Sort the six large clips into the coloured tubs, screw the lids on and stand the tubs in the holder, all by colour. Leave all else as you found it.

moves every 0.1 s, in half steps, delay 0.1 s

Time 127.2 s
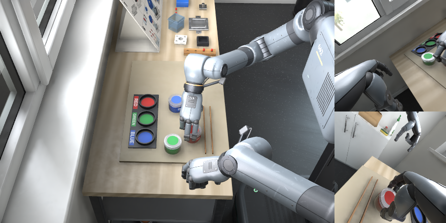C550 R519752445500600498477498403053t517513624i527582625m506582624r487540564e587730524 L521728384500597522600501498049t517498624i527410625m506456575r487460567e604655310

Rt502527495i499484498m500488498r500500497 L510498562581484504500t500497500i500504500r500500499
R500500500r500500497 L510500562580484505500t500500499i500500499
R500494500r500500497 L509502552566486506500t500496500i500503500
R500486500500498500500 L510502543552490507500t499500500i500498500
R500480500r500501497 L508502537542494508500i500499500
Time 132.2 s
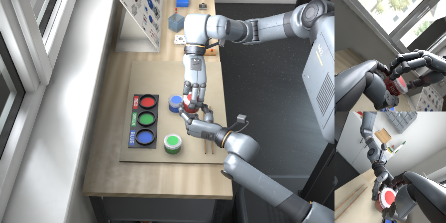C550 R517719451484598491503491400052t514513623i527582625m506582625r486543556e577717532 L517728449474508596597503525030t515485623i526422625m506455564r486458556e617739350

Rt511530493m499487497
L498500499502494501500
Lt506475495
hold
Rt512530494m499487497 Lt505481497i498525494
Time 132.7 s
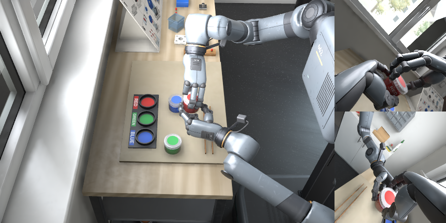C550 R517719451484598491502491400052t514513623i527582625m506582625r486543556e577717532 L517728449474507596597503526030t516485623i526422625m506455564r486458556e618739351

R500500500502490501500 Lt501493500i499508499
R500500500503478502500 Lt499500500i500499500
R500500500503478502500 Lt500501500i500498500
R503500499503484502500 L500498496i500497500
R503500499502490501500t503531493i498482497m499491498 L504496486t501501500i500497500
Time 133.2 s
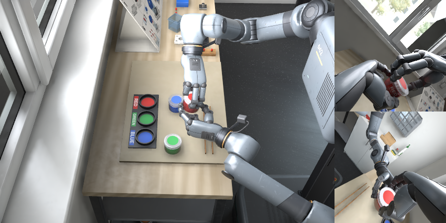C550 R517719451484598491518494402052t523512624i527582625m506579624r486543556e574715531 L517728448473507596596503527035t514489623i527420626m506455564r486458556e619739351

L508496470t501504500i500495500m500500502r500501502
Rt500530493m499491498 L510496448499502502500t502509500i501491499m500501505r500501505
R500500500 L508494431496506502500t502508500i500493499m500500506r500501505
R492502505501506498500t499530493 L484494428491514507500t501504500m500500506r500501506
R483506513501512498500 L456494432486520512500m500500506r500501505
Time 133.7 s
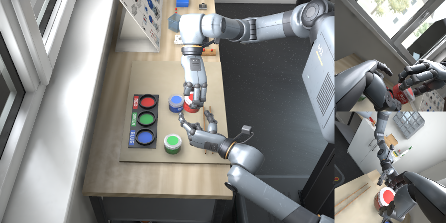C550 R517719451484598491518494402052t521513624i527583625m506580624r486543556e574715531 L518727434477509597597507523048t516497623i527411625m506456570r487459562e614726331

R466516526502524497500 L436496435484522516500r500501504
R448526541502536492500 L432496439484520516500
R435530555502548492500t501530493m500489498 L443496450486516512500m500500501r500500501
R427532561501556491500 L464494467490512508500r500500501
R424534567501558491500 L482496483495508504500
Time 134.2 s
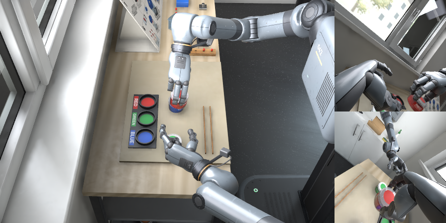C550 R503726463489599498481496402052t519513623i527583625m506581624r486543556e577715533 L503726420491519598598520505047t516497623i527411625m506456574r487460566e587691316

R421536567499560490500
R419540566499560490500t501529494 L497500501499500502500
R420542565499560490500
R432546557497552494500
R446554545498540496500
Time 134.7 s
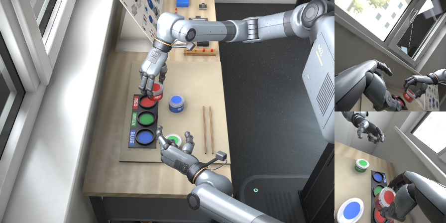C550 R482737481498600499433498425052t517513623i527582625m506581624r486543556e576716532 L502726419492520598598522504047t516497623i527411625m506456575r487460567e586690316

R468552527499526497500
R484542511500512500500
R496526502 L503500499
hold
hold
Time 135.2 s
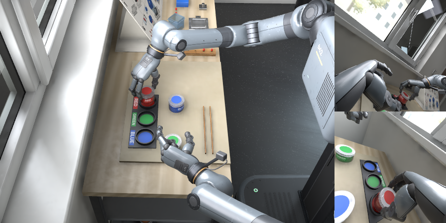C550 R478746485499600499425499434052t517513623i527582625m506581624r486543556e577718531 L502726419492520598598522504047t516497623i527411625m506456575r487460567e586690316

hold
hold
R500506500
R500516500
R500522500
R500522500
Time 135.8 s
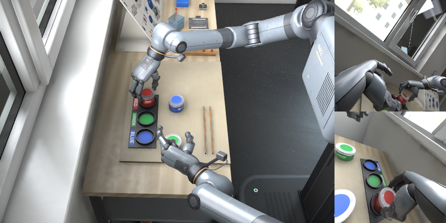C550 R478749485499600499425499434052t517513623i527582625m506581624r486543556e578719530 L502726419492520598598522504047t516497623i527411625m506456575r487460567e586690316

R500518500
R500512500
hold
hold
hold
R500500500t502520497i499488499m500493499
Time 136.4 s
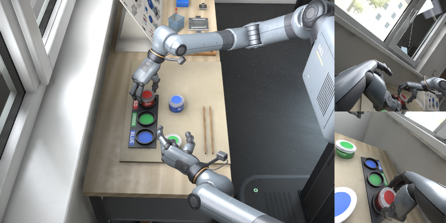C550 R478751485498600499425498434052t517513623i527582625m506581624r486543556e578720530 L503726419492520598598522504047t516497623i527411625m506456575r487460567e586690316

Rt500505500i500497500m500498500
Rt500499500i500501500m500501500
R500500500t500499500i500502500m500502500
Rt500499500i500502500m500502500
R500498500t500499500i500502500m500502500
R500484500t500493500i501506500m500506500r500499503
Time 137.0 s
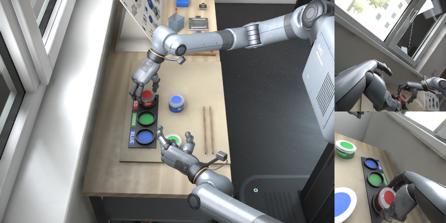C550 R478751485499600499425499434058t516510624i527585625m506583624r486543556e578720530 L502726419492520598598522504047t516497623i527411625m506456575r487460567e586690316

R504468500500496500500t501489500i501510500m500510500r500499505
R526456495500480500500t500492500i501507500m500507500r500499505
R551454488500460500500t500497500i500501500r500499505
R576472485500440500500i500499500r500499505
R593496480499426497500t500501500i500499500r500499504
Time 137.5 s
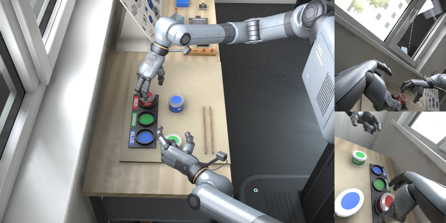C550 R488742482499600499446499416075t517501624i528592625m506592624r487541564e579716535 L502726419492520598598522504047t516497623i527411625m506456575r487460567e586690316

R593510480499426497500r500499503
R580516482498436499500
R553524489498458499500
R526530495501480498500
R508522498501492498500
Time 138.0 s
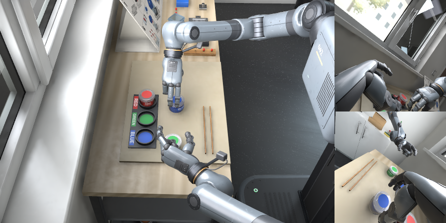C550 R505747479500600499490499401074t517501624i528592625m506592624r487540566e583717537 L503726419492520598598522504047t516497623i527411625m506456575r487460567e586690316

hold
R500500500
hold
R502502501t500502500i500497500m500497500
R500520500t500508500i499492500m500492500
R497534501500502500500t500512500i499488500m500488500
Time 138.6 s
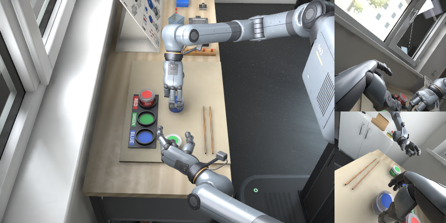C550 R505749479500600499491499400068t517504624i527589625m506588625r487540566e584717537 L503726419492520598598522504047t516497623i527411625m506456575r487460567e586690316

R497526501t500511500i499488500m500488500
R500508500t500505500i500495500m500495500
Rt500499500i500499500m500501500
Rt501510500i500496500m500496499r500500499
Rt502521498i499491499m500491498r500500497
Rt502528496i499487498m500488497
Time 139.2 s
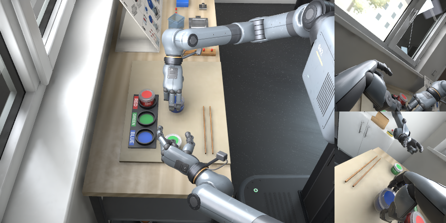C550 R505752479500600499490499400054t517510624i527581625m506580624r487540566e584718537 L502726419492520598598522504047t516497623i527411625m506456575r487460567e586690316

Rr500500497
R501498498t502527495i499485498m500486497r500500497 L501500503
R500486500499498502500r500500497 L506500513502496497500
R500468500499494502500t503527495r500500497 L516500528507492492500
R502442501500488500500 L531500553511488490500
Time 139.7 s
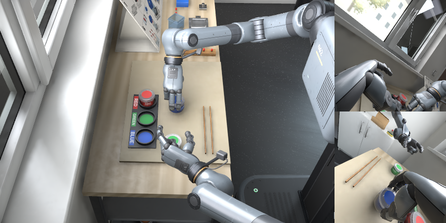C550 R505751479500600499491499400052t516511624i527581624m506579624r487540561e584717537 L503726421490519598598520506047t516497623i527411625m506456575r487460567e588694317

R501422498501482503500r500501497 L542500574514482485500
R503416495499466509500 L542500583515480486500
R509420493499450513500 L535500579514482488500
R510426492498442515500r500501499 L519502583512484491500e587636651
R508430491497438517500 L500506591509488493500e549592649
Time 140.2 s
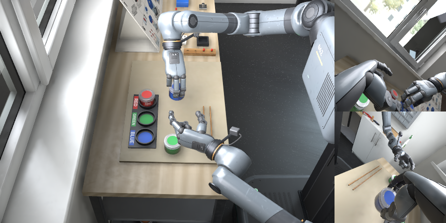C550 R506730477493600498522499403052t516511624i527581624m506579624r487541558e574709537 L513726441478509597597506522047t516497623i527411625m506456575r487460567e611734343

R505442491496446514500e463458499 L486506594505492496500e514558631
R503460495497462510500e475454511 L481506588e494534608
R503476499498480503500e487466511 L479504578e486520591
R503490499499492502500 L482504570e483510576
L484504558e483504560
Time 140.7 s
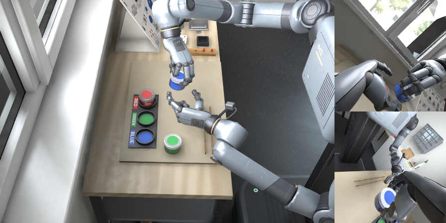C550 R507719476486599491556501417052t516511624i527581624m506579624r487542557e569701538 L509727465473507596596503526047t516497623i527411625m506456575r487460567e610744371

L488504544e488502544
L493502528
hold
hold
hold
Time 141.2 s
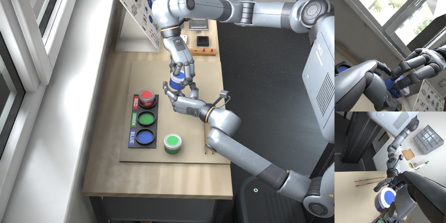C550 R507719476485599491556501417052t516511624i527581624m506579624r487542557e569701538 L507728473473507596596503526047t516497623i527411625m506456575r487460567e609744377

hold
Rt504529495i499484498r500501499 L500500500501500498500t500496500i499505500
R500500500 Lt500490500i499510500
Lt501487500i499513500
Lt501489500i499512500
Lt500503500i499512500
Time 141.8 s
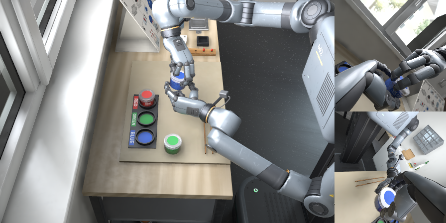C550 R507719476485599491556501417052t517511624i527581625m506579624r486543556e569701538 L507728473473507596596503526033t516488623i526421625m506456575r487460567e609744377

Lt501493500i500508499m500500499r500500499
Lt502480498i499517496m500500497r500500497
Rt502530494m500486497 Lt502468495i498524493
Lt502471494i498525493m500500497r500500497
R500500500500502500500 Lt504469494i498529492m500500497r500500497
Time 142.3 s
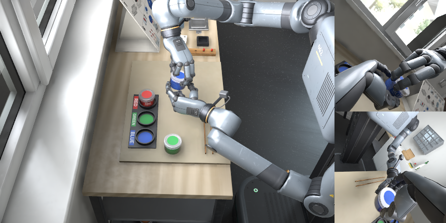C550 R507719476485599491556501417052t517511624i527581625m506579624r486543556e569701538 L507728473473507596596502526031t515487624i526424625m506456572r487460564e609744377

R500498500498512499500 L500500500m500500497r500500497
R500498500497524498500 Lm500500497r500500497
R500498500495530497500
R500498500495530497500 Lm500500497r500499497
R499498497495530497500
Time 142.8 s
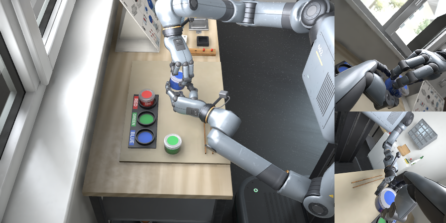C550 R507719476485599491541498409052t513511623i527580625m506580625r486543556e573702541 L506728473474507596597502526030t515485623i526422625m506456567r487460560e608744377

R499500497495532497500t509530495m500485496 Lt505472494i498531490m500500497
R500498500495532497500 Lt505473494r500499499
R499498502495532497500
R499500502495532497500t511530495
R499500502497530498500 Lm500499499r500499499
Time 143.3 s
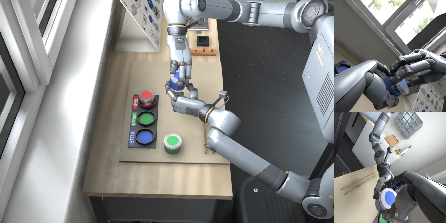C550 R507719475485598491516493402052t511512623i527580625m506580625r486543556e579705544 L507728473475507597597502525029t515484623i526421625m506456564r487458557e607744376

R499500502498520499500t514530495m500484496
hold
R497498501498506499500
Rt515530495
R500500500500504500500 Lt505480497i498524494
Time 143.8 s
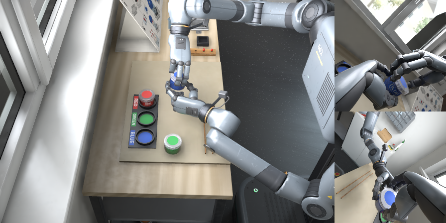C550 R507719475485598491507492401052t512512623i527580625m506580625r486543556e580705544 L507728473476507597597502524029t514484623i526421625m506455563r486457556e606744375

R500500500502492501500t515531494 Lt502493500i499508499
R500500500503478502500 Lt500501500i500499500
R501500498503476502500t510531494m499487496 L498500499i500498500
R504500498502480501500t503531494m499489497 L499500497t500501500i500497500
R504500498502488501500 L505498484t501501500i500497500
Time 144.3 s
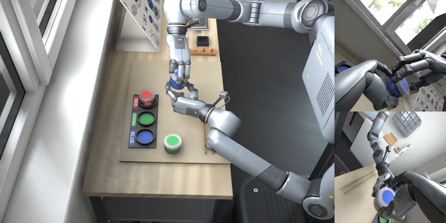C550 R506719476485598491522495403051t524510624i527580625m506576624r486543556e576704543 L506728473474507596597503526033t513487623i526421625m506455563r486457556e608744376

Rt499532494 L509494466500500500500t502504500i501494500m500501502r500501502
L513494438t503510500i501491500m500501505r500501505
R499500497500504500500t498531494 L513494415498504503500t503509500m500500506r500502506
R493506489501510498500 L504494403494508506500t502505500m500500506r500502506
R484512479500518496500 L492492400490512508500i500500499m500500506r500501505
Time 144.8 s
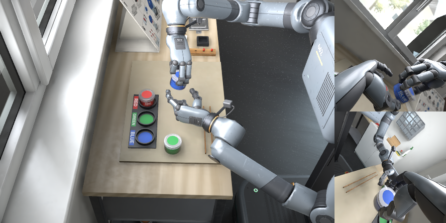C550 R506719475485598491523495403051t521511624i527580625m506577624r486543556e576704542 L509727458476508597597504524047t516497623i527411625m506456569r487459562e607740355

R471520467500530496500 L485494403488516512500m500501505
R459526455501542494500 L481496405488516512500r500500502
R450532443502554492500 L478498403489514510500
R438538431502566489500 L476496402488514512500r500500501
R430544422500574488500t500531494 L480496412491512511500
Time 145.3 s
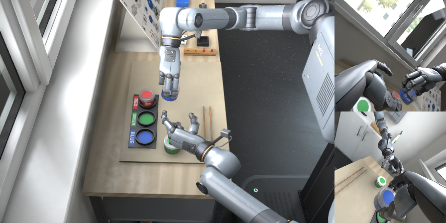C550 R496726464490599498485497401051t520511624i527580625m506577624r486543556e570707535 L505726431487516598598516511047t517497623i527411625m506457574r487460566e586700320

R428548418497578489500 L486498434493510508500
R432552423496574491500 L495500462495506504500
R442556436496562495500 L497500485
R460556453497544498500
R480548474498524499500
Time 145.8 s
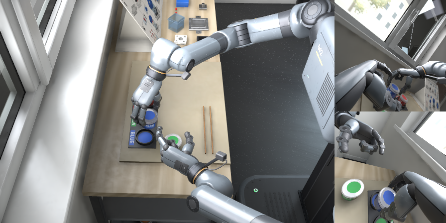C550 R479740445499600499430499429052t517511624i527580625m506578624r486543556e563713518 L502726419491519598598521505047t517497623i527411625m506457574r487460567e585688317

R493532491
R498516499499502502500 L502498501
hold
hold
hold
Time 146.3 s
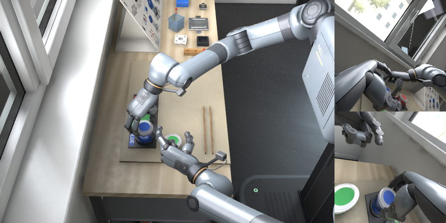C550 R477746443499600499425498434052t517511624i527580625m506578624r486543556e563715516 L502726419491520598598521504047t517497623i527411625m506457574r487460567e584688317

R502504501
R501514503
R500522504
R499522502
R500518500
R500514500
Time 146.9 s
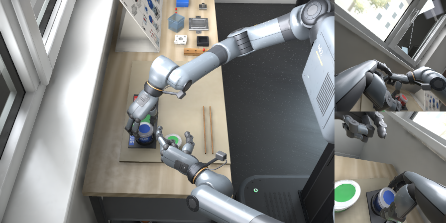C550 R477751444499600499425498434052t517511624i527580625m506578624r486543556e564717516 L502726419491520598598521504047t517497623i527411625m506457574r487460567e584688317

R502510501
hold
hold
hold
R500502500501500498500t501517498i499491499m500492498 L502490497
R500500500t500502500i500499500m500499500 L503480490500502500500
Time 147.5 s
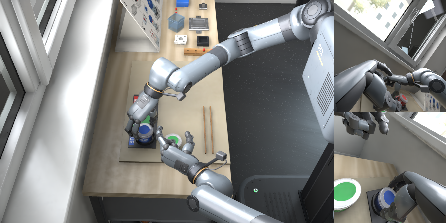C550 R477752444498600499425498434052t516511624i527580625m506579624r486543556e564717516 L502726419491520598598521504047t517497623i527411625m506457574r487460567e585687316

R501500498t500499500i500501500m500501500 L505480475
Rt500499500i500502500m500502500 L511486462500502500500
Rt500499500i500502500m500502500 L513498454498504499500
R500498500t500498500i500502500m500502500 L513508454
R500486500t501493500i501507500m500508500r500499503 L508518467
